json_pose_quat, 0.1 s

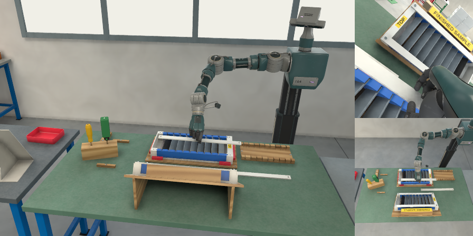R 497 -561 127, -2 1 -100, 100 3 -2, 13, tips 18 27 107, 17 65 108, 7 44 66, -10 40 59, -21 38 54. Base. Camera 1883 -489 926, -89 -12 -43, -14 99 0
{"arm": {"position": [0.497, -0.561, 0.127], "rotation": [0.013, -0.695, -0.719, 0.003], "gripper": 0.013, "thumb": [0.018, 0.027, 0.107], "index": [0.017, 0.065, 0.108], "middle": [0.007, 0.044, 0.066], "ring": [-0.010, 0.040, 0.059], "little": [-0.021, 0.038, 0.054]}, "base": [0.000, 0.000, 0.000]}

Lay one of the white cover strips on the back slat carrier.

{"arm": {"position": [0.501, -0.592, 0.091], "rotation": [0.019, -0.694, -0.719, 0.003], "gripper": 0.000, "thumb": [0.018, 0.039, 0.101], "index": [0.019, 0.052, 0.101], "little": [-0.020, 0.038, 0.054]}}
